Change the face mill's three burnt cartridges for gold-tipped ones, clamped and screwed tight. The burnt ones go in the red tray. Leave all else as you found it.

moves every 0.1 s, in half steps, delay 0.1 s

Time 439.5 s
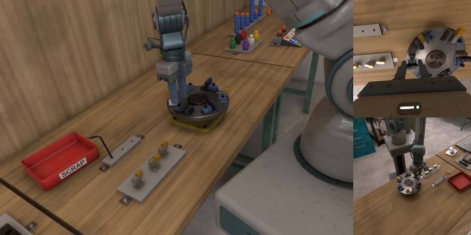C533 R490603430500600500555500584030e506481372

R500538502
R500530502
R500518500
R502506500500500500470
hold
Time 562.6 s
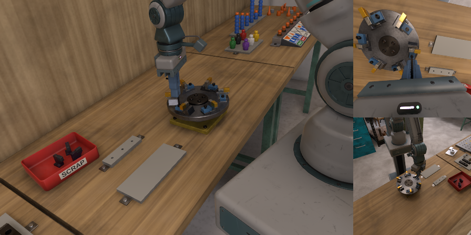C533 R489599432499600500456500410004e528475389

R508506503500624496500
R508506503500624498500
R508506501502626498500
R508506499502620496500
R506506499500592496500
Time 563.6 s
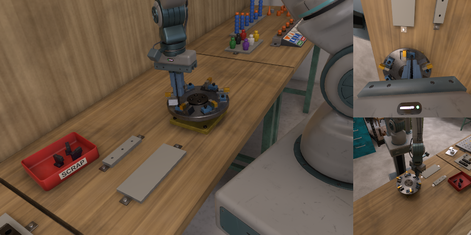C533 R491599432499600500412499547004e516476379

R504506498500542498500
R504506498500542498500
R502506498500544498500
R502506498500542498500
R502506498498532498500
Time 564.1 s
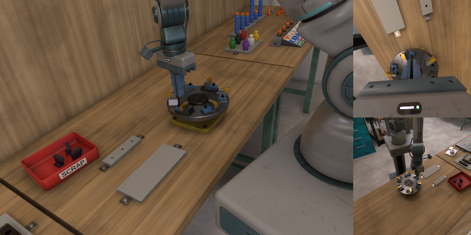C533 R491599432500600501434499575004e513477376

R502506498500522500500
R502506498500518500500
R502506498500516500500
R502506498498516498500
R502506498498516498500
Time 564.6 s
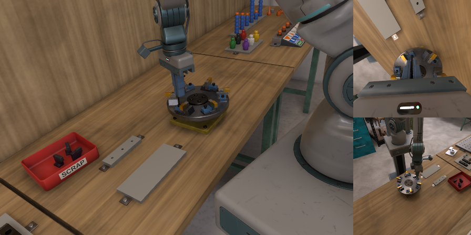C533 R491599432499600501447499585004e512477375

R502506498500518498500
R502504498500518500500
R502504498500516500500
R502504498498516500500
R502504498498516498500
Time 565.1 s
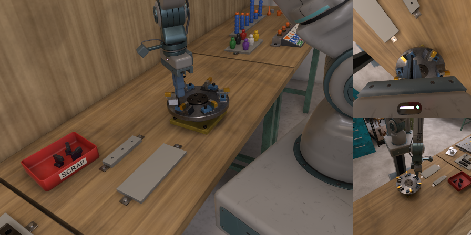C533 R491599431499600501458499591004e511477374

R502504498500516498500
hold
hold
R502504500498494500500e494504500
R502502500498486500500e496502500
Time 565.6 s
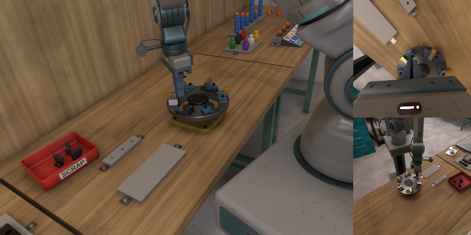C533 R491599431499600500464499593004e510478373

R502496498500486498500
R502486498500490498500
R504466502498484500500
R507452507498470500500
R513462515498442500500
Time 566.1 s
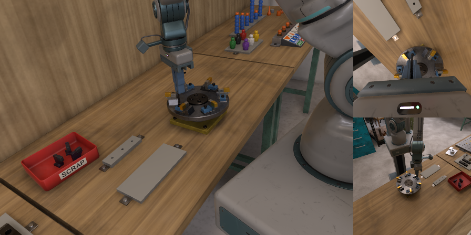C533 R492595432500600500451500587004e511476372

R519482518498416500500
R524496522498402502500
R526500524498400502500
R526500522498400502500
R522500522498400502500
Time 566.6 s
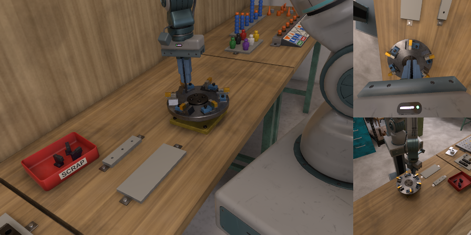C533 R498591437500600500404500529004e521472378

R524500524500400502500
R524500524500400502500
R524500522498400502500
R524500522498400502500
R524500524500400502500
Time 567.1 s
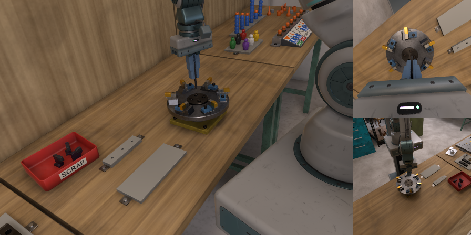C533 R504591443500600500418500443004e530471386

R524500524500400502500
R524500522500400500500
R524500522500400500500
R524500522500400502500
R524500524498398502500e534506523
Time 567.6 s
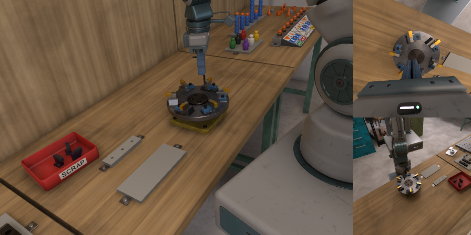C533 R510591449500600500492500400004e540472393

R524500524498398502500e532506523
R524500522500400502500
R524500522500400502500
R524500522500404502500
R518502520500418502500
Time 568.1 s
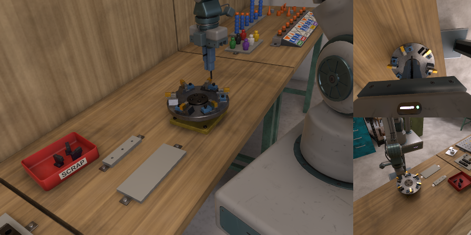C533 R517591455500600500573500432004e549473399

R515502515500440502500
R507502507500466500500
hold
hold
R500500500
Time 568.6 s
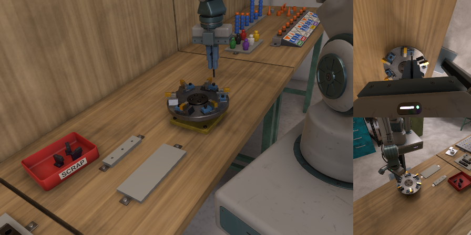C533 R520591458500600500593500463004e555475402

hold
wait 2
R500506500500516500500
R498512502500534500500
R496518502500548500500
R496518502502554498500
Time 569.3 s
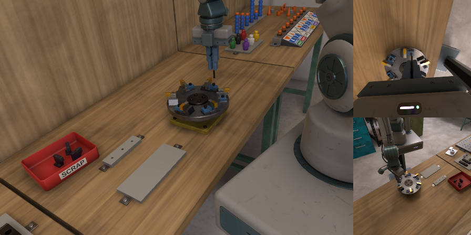C533 R520593458500600500588500453004e554475403

R498516502500550498500
R498512502500538500500
R498508502500520500500
hold
hold
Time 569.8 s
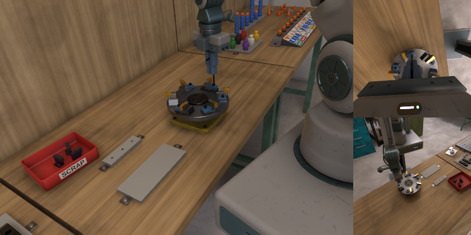C533 R519596458500600500565500424004e549477404

R502500500500500500500
hold
hold
hold
R500502498
R500508498
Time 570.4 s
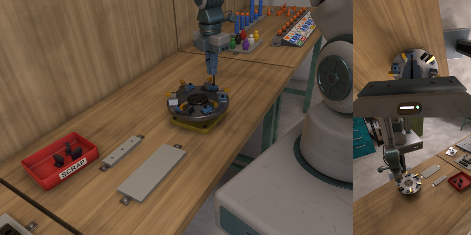C533 R519596458500600500565500424004e549477404

R500514500
hold
hold
R500504502500548498500
R498504504500594498500
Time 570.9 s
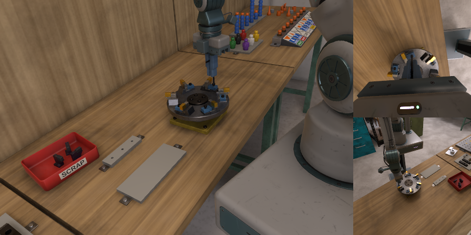C533 R518598458500600500563500423004e549478404

R498504506500616498500
R500504506500618498500
R501504508500620498500
R503504506500620496500
R503504506500620496500
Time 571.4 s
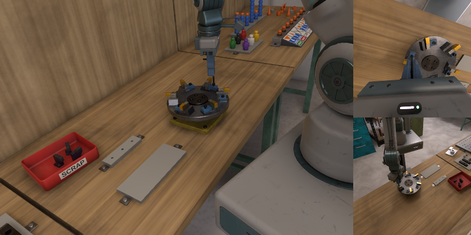C533 R518598460499600500468500405004e540478402

R506504504502618498500
R506504504502618498500
R508504503502620498500
R508504503500620496500
R508504501500620496500
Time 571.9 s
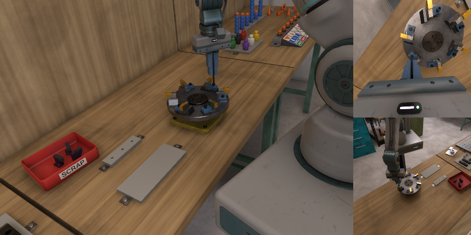C533 R519598461499600500402499481004e531479398

R508504499500618498500
R508504497502618498500
R506504497502620496500e451516480
R504502494500620496500
R504502494500620496500
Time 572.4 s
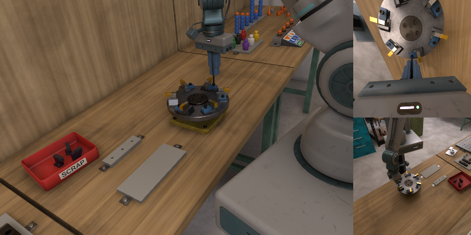C533 R520598460499600500434499575004e521482395

R502502494502618498500
R502502494502618498500
R500502494502620496500
R499502494500620496500
R497500494502612498500
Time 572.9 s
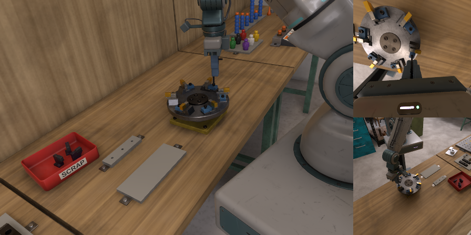C533 R520598458500600500532500595004e511487390

R498492496502572498500
R500486500500520498500
R502488502498456500500
R503494506498406502500e531478513
R503498506498382502500
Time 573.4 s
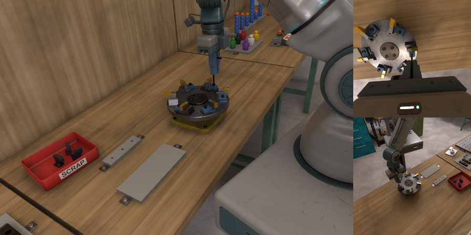C533 R520596458500600500551500586004e507488387

R501500506498376502500
R500502506498376502500
R499502508498376504500
R498500506498376504500
R496500506498376502500
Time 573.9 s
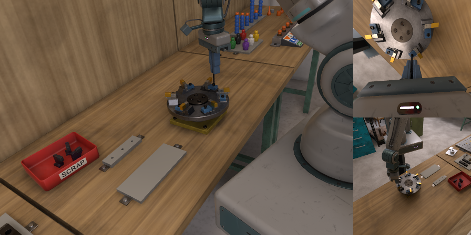C533 R520596460500600500446500584004e518483392

R494500503500376502500e533490513
R494500503500376502500
R494500501498376502500
R494500501498376502500
R492500499498376502500
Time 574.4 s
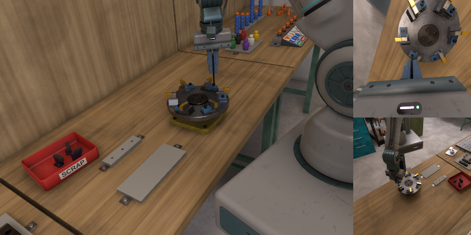C533 R519596461500600500401500490004e528480396

R494500496500376502500
R497500494500376502500
R497502494500376502500
R497500494498376502500
R499500494498376502500
